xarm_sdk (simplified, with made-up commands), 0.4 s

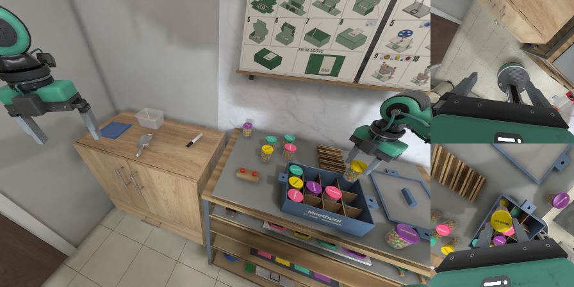R 451 -523 168, 1 0 -100, -96 -28 -1, 45. L 500 283 334, 0 0 -100, 0 -100 0, 110. Base. Camera 137 -13 573, 76 -10 -64, -14 -99 0
right.set_servo_cartesian([450.6, -522.8, 168.1, -179.7, -0.2, -73.5])
right.set_gripper_position(351)
left.set_servo_cartesian([499.6, 283.1, 333.9, 180.0, 0.1, 0.0])
left.set_gripper_position(850)
base.move(0.0, 0.0, 0.0)

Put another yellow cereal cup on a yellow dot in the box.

right.set_servo_cartesian([442.7, -530.4, 161.9, -180.0, -0.2, -73.5])
right.set_gripper_position(325)
left.set_servo_cartesian([500.7, 283.3, 333.4, 180.0, 0.1, 0.0])
